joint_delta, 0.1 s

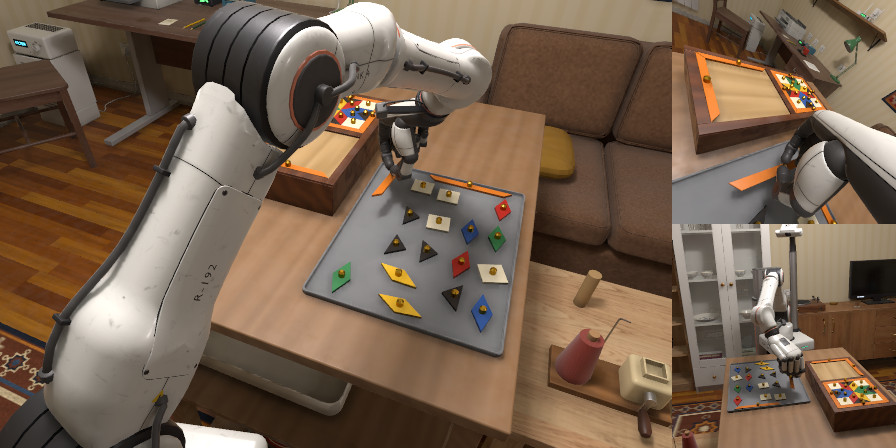R joints 30 36 75 22 60 -89, 726 -249 65, 0 0 -100, 92 40 0, 0, tips 24 52 155, 26 79 157, 9 62 101, -14 58 89, -30 56 81. Torso joints 342. Base. Camera -87 -218 578, 77 8 -63, 13 -99 3

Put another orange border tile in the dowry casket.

R478461529478435639500t500503499i500499499m500500500r500500500l500500500 B500500500
